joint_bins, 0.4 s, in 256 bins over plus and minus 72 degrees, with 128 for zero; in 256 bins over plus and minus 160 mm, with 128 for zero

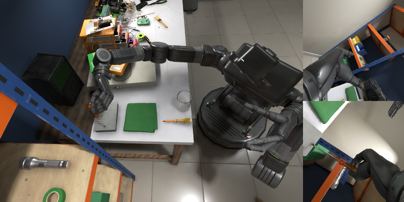R joints -45 138 106 36 140 -67 -146, 836 -344 948, 96 22 -18, -24 97 -9, 15, tips 15 30 124, 21 60 125, 4 60 125, -13 60 121, -28 57 110. L joints 108 10 -11 136 27 -116 122, 529 99 1048, 57 -82 5, -82 -57 8, 96, tips 15 12 123, 21 -106 124, 4 -106 125, -13 -107 122, -28 -104 102. Torso joints 6. Camera 847 73 1530, -30 -42 -86, -74 67 -7

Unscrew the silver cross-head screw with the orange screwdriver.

132 113 115 169 108 168 165 0 128 128 128 128 128 128 128 128 128 128 128 128 128 128 128 129 128 128 128 128 128 128 255 128 128 128 128 128 128 128 128 128 128 128 128 128 128 128 127
